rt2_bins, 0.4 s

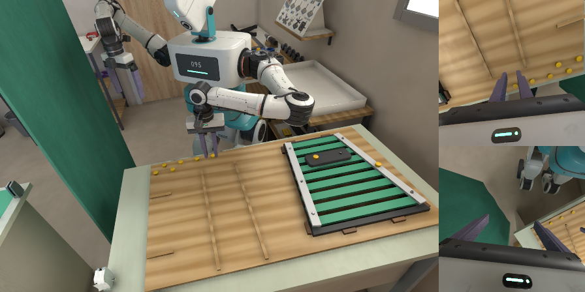R 311 -249 266, 0 0 -100, 0 100 0, 128. L 357 160 99, 0 1 -100, 50 -87 -1, 27. Base. Camera 928 592 724, -64 -43 -64, -49 87 -10

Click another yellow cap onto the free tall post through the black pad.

0 128 128 128 128 128 128 0 140 52 128 127 128 128 202 128 128 128
